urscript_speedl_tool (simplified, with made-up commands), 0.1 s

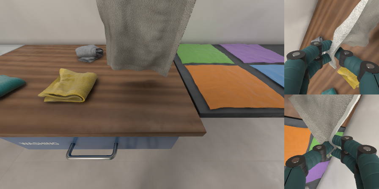R 102 -55 294, 1 79 62, -42 -56 72, 0, tips 0 -6 146, 12 5 147, -12 5 147. L -93 -62 299, 0 78 62, 42 56 -71, 0, tips 0 10 147, 12 -6 148, -12 -5 148. Base. Head 0 45. Camera 1034, 0 71 71, 100 0 0

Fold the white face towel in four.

right: speedl(in_tool([0.000, 0.000, 0.000, 0.00, 0.00, 0.00]), a=5)
right: rq_move(255)
right: set_thumb([0.000, 0.000, 0.000])
right: set_index([0.000, 0.000, 0.000])
right: set_middle([0.000, 0.000, 0.000])
left: speedl(in_tool([0.000, 0.000, 0.000, 0.00, 0.00, 0.00]), a=5)
left: rq_move(255)
left: set_thumb([0.000, 0.000, 0.000])
left: set_index([0.000, 0.000, 0.000])
left: set_middle([0.000, 0.000, 0.000])
set_base([0.000, 0.000, 0.00])
set_head([0.00, 0.00])
